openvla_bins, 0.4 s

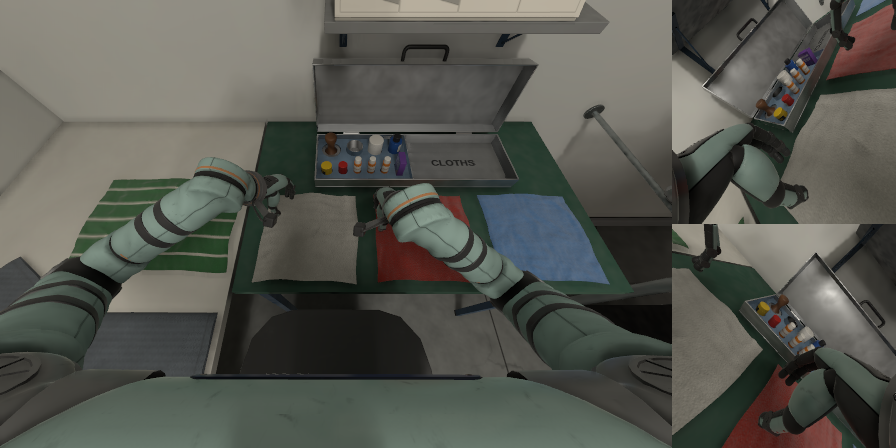R 102 -18 524, 0 46 89, 0 -89 46, 47, tips 12 10 104, 18 69 105, 3 69 105. L -126 -50 544, 1 46 89, -43 80 -42, 41, tips 12 -12 105, 18 -66 106, 4 -66 106. Base. Head 0 54. Camera 541, 0 -47 -88

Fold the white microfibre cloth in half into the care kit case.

98 142 135 128 128 128 146 128 128 128 128 128 128 128 128 128 111 150 125 127 102 81 144 128 129 128 128 127 128 128 126 128 128 128 128 128 128
